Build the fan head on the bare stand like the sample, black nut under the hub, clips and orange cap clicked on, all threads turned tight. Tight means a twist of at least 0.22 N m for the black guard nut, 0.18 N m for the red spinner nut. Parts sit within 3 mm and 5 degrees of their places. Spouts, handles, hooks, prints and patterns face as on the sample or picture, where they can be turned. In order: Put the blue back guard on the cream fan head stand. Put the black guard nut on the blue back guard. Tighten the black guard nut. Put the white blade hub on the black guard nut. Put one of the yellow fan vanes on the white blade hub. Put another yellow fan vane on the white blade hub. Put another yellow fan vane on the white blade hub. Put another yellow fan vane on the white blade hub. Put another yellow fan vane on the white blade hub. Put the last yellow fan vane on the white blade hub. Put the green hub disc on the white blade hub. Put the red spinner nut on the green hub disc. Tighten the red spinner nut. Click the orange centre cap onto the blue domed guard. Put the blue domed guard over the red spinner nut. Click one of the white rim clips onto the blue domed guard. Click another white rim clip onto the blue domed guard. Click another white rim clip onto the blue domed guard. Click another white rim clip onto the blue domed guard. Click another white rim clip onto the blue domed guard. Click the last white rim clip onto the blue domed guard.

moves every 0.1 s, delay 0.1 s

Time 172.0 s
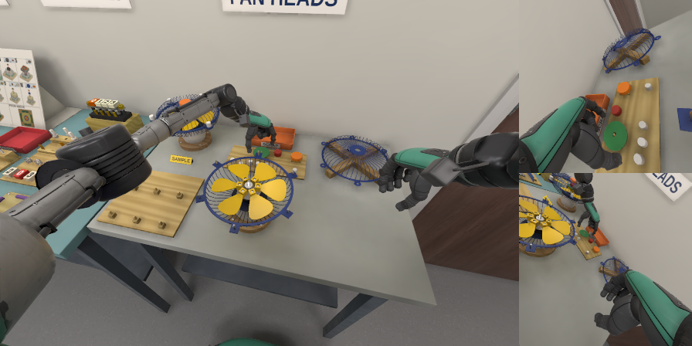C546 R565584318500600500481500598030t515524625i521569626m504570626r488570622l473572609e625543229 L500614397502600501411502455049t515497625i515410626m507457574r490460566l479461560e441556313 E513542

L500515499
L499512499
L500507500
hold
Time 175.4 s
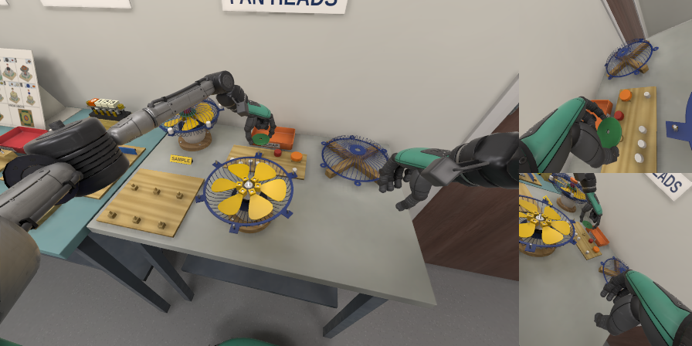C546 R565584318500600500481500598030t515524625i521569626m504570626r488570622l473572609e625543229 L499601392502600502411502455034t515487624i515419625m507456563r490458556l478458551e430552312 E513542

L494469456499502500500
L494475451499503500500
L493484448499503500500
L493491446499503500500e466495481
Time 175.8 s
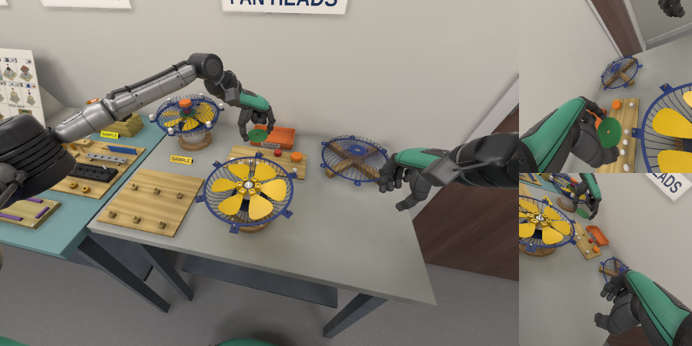C546 R565584318500600500481500598030t515524625i521569626m504570626r488570622l473572609e625543229 L496586371502600503409503458035t515487624i515419625m507455563r490457556l478458551e409548305 E513542

L493497445499503500500e468495479
L493502446499503500500e472497479
L494506452499503500500e476498480
L495510459e481499483
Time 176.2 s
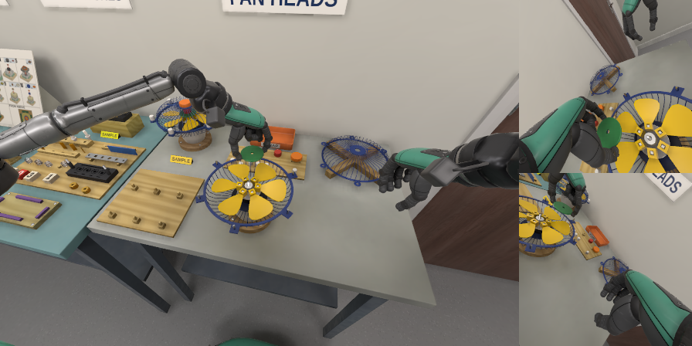C546 R565584318500600500481500598030t515524625i521569626m504570626r488570622l473572609e625543229 L493585351502600503408503461035t515487624i515419625m507455563r490457556l478458551e399546298 E513542

L497510471
L499510483499501500500
L500505492
L499502498499501500500
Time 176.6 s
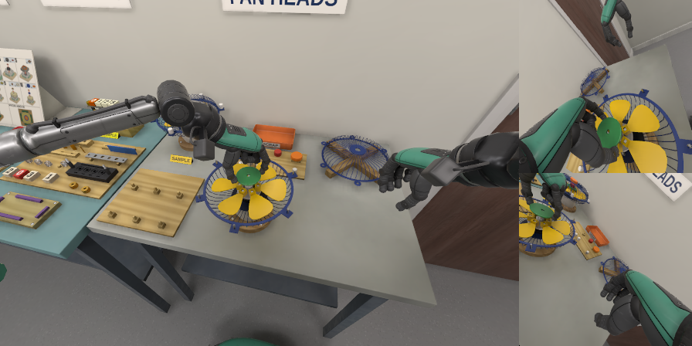C546 R565583318500600500481500598030t515524625i521569626m504570626r488570622l473572609e625543229 L492589338502600502407502463035t515487624i515419625m507455563r490457556l478458551e393546293 E513542

hold
L500500500
hold
L500501500
L500503500499500500500
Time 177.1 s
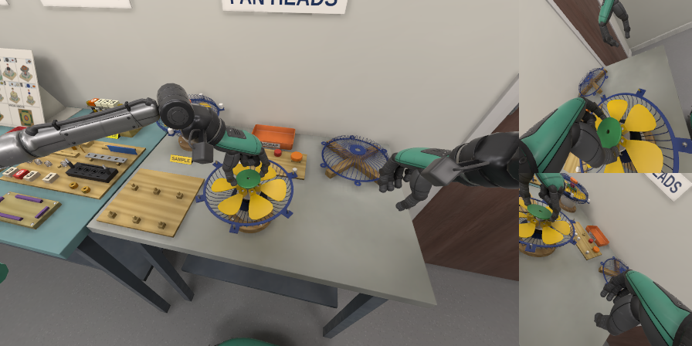C546 R565583318500600500481500598030t515524625i521569626m504570626r488570622l473572609e625543229 L492590337502600501407502464035t515487624i515419625m507455563r490457556l478458551e392546292 E513542

L500505500
L500506500
L500505500
L500505500
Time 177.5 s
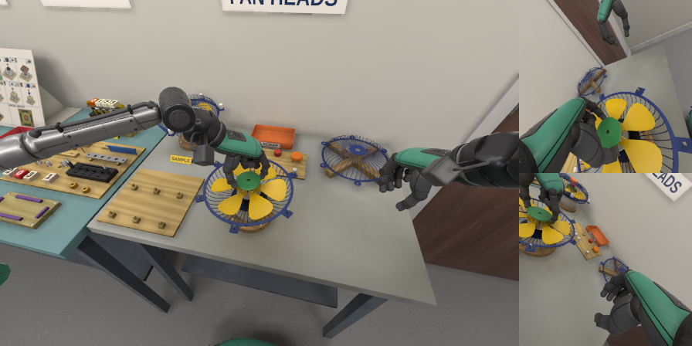C546 R565583318500600500481500598030t515524625i521569626m504570626r488570622l473572609e625543229 L492592337502600500407502464035t515487624i515419625m507455563r490457556l478458551e392547292 E513542

L500505500
L500505500
L499503500
Lt501491499
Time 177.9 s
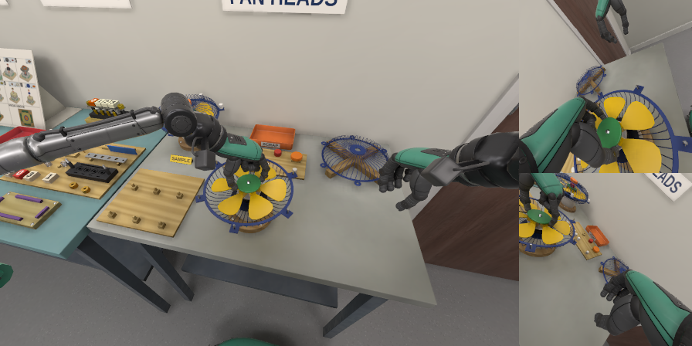C546 R565583318500600500481500598030t515524625i521569626m504570626r488570622l473572609e625543229 L492594337502600500407502464035t515487624i515419625m507455563r490457556l478458551e393548292 E513542

L500500499
hold
hold
hold
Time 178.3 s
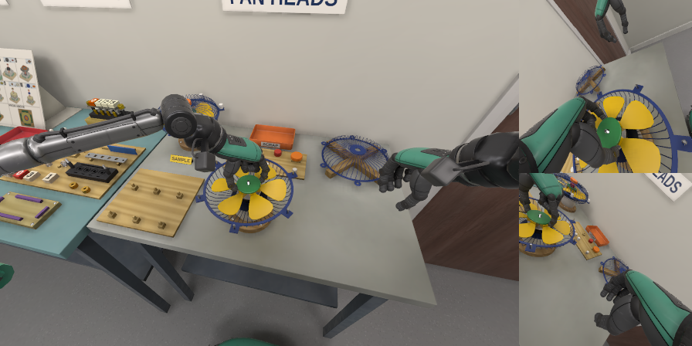C546 R565583318500600500481500598030t515524625i521569626m504570626r488570622l473572609e625543229 L492594337502600500407502464035t515487624i515419625m507455563r490457556l478458551e392548292 E513542

L500500500t501495500i500505500
Lt500499500i500501500
Lt500501500i500499500
Lt500501500i500499500
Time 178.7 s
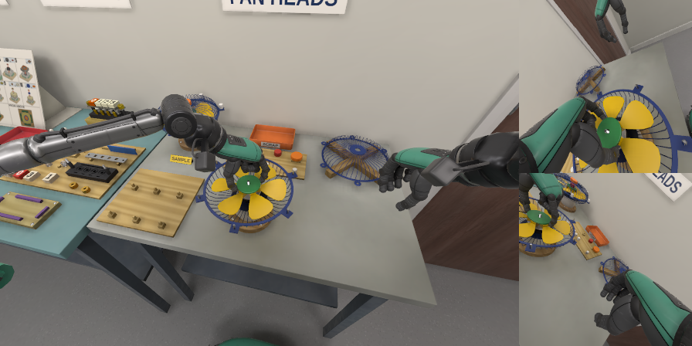C546 R565583318500600500481500598030t515524625i521569626m504570626r488570622l473572609e625543229 L492595337502600500407502464036t515488624i515418625m507455563r490457556l478458551e392548292 E513542

Lt500502500i500498500
Lt500503500i500497500
Lt500507500i500493500m500501503r500502502l500501502
Lt500507500m500501506r500501504l500501503
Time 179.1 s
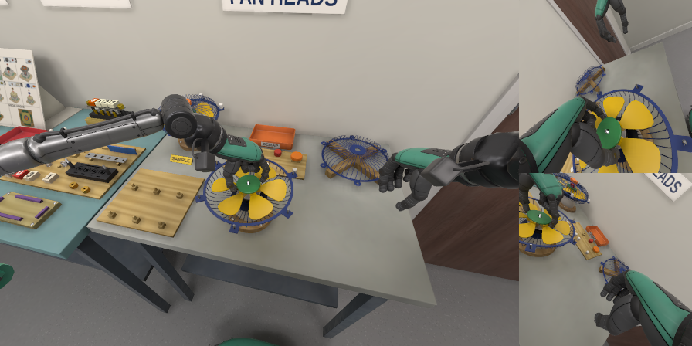C546 R565583318500600500481500598030t515524625i521569626m504570626r488570622l473572609e625543229 L492595337502600500407502464042t515492624i515414625m507455564r490457556l478458551e392548292 E513542

Li500496500m500500506r500502507l501502506
Lm500500506l500501504
Lm500501505r500500504l500500503
Lm500501504r500500502l500500502
